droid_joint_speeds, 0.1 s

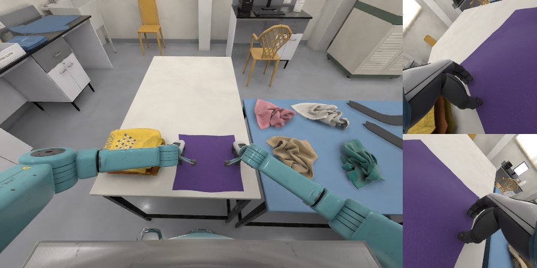R joints 25 29 -51 96 4 -64 55, 465 -162 818, 0 0 -100, 100 -2 0, 50, tips 15 14 124, 21 79 125, 4 79 125. L joints 56 26 -94 91 14 -64 87, 470 94 819, 0 0 -100, -100 1 0, 50, tips 15 -14 124, 21 -79 125, 4 -80 125. Torso joints 397. Base. Head 0 52. Camera 116 0 1447, 62 0 -79, 0 -100 0

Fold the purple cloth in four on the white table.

[-0.01, -0.01, 0.00, -0.03, -0.02, 0.03, 0.01, 0.47, 0.000, 0.000, 0.000, 0.000, 0.000, 0.000, 0.000, 0.000, 0.000, -0.02, -0.01, 0.00, -0.04, -0.02, 0.02, 0.01, 0.47, 0.000, 0.000, 0.000, 0.000, 0.000, 0.000, 0.000, 0.000, 0.000, 0.000, 0.000, 0.000, 0.00, 0.00, 0.00]
